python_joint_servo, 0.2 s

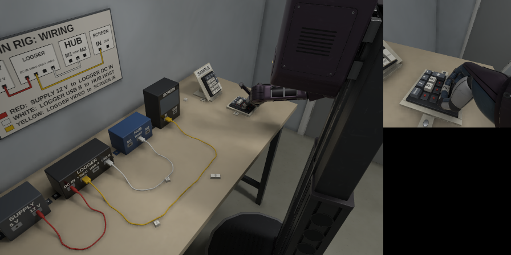R joints -33 16 5 104 -34 -66 140, 232 -388 30, 49 -19 -85, -35 -94 0, 7, tips 15 22 90, 16 48 92, 5 36 60, -9 34 54, -18 33 49. Torso joints 836. Base. Camera 74 677 730, 29 -72 -63, -92 -38 0
arm.servo_j([-0.579, 0.280, 0.083, 1.811, -0.591, -1.160, 2.440])
arm.gripper.move(0.007)
arm.move_thumb(0.015, 0.022, 0.090)
arm.move_index(0.016, 0.048, 0.092)
arm.move_middle(0.005, 0.036, 0.060)
arm.move_ring(-0.009, 0.034, 0.054)
arm.move_little(-0.018, 0.033, 0.049)
torso.move(0.836)
base.move(0.000, 0.000, 0.000)

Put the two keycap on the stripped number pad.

arm.servo_j([-0.572, 0.273, 0.088, 1.793, -0.592, -1.148, 2.438])
arm.gripper.move(0.006)
arm.move_thumb(0.014, 0.023, 0.090)
arm.move_index(0.016, 0.047, 0.091)
arm.move_ring(-0.009, 0.034, 0.053)
